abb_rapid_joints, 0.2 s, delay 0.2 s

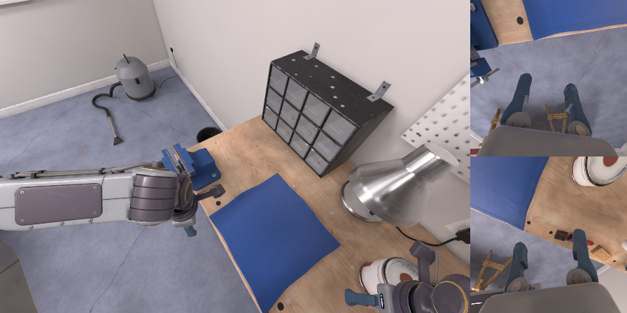R joints 165 44 46 133 69 -46 -12, 271 -227 263, 0 0 -100, 0 -100 0, 72. L joints 137 31 55 119 64 -30 -73, 341 171 191, 0 0 -100, -91 -42 0, 52. Torso joints 538. Base. Camera 229 20 690, 55 15 -82, 27 -96 0
T_ROB_R: MoveAbsJ [165.2,43.9,46.5,133.2,68.8,-46.0,-12.4], vmax, fine, tool0;
T_ROB_R: g_MoveTo 72.0;
T_ROB_L: MoveAbsJ [137.0,30.9,54.7,118.8,63.8,-30.4,-72.7], vmax, fine, tool0;
T_ROB_L: g_MoveTo 52.3;
Set_torso [538.5];
Set_base [0.0,0.0,0.0];

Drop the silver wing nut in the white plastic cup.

T_ROB_R: MoveAbsJ [165.3,44.0,46.4,133.2,69.0,-46.0,-12.5], vmax, fine, tool0;
T_ROB_L: MoveAbsJ [136.9,30.8,54.8,118.9,63.7,-30.3,-72.6], vmax, fine, tool0;
Set_base [-12.4,-40.5,-5.5];
